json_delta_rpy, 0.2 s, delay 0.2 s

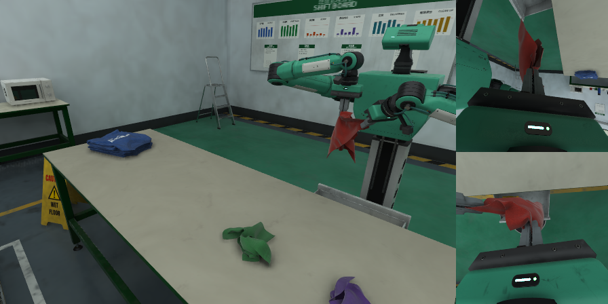R 447 -98 1203, -1 0 -100, 10 -100 0, 3. L 495 9 1184, -41 -64 -66, 85 -52 -2, 2. Base. Camera 1563 296 1459, -67 -64 -37, -69 72 0

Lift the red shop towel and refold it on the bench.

{"right": {"position": {"x": 0.1, "y": -1.7, "z": 2.6}, "grip": 0.22}, "left": {"position": {"x": -1.6, "y": 2.7, "z": 5.1}, "rotation": {"roll": 1.0, "pitch": -0.7, "yaw": 0.5}, "grip": 0.00}}
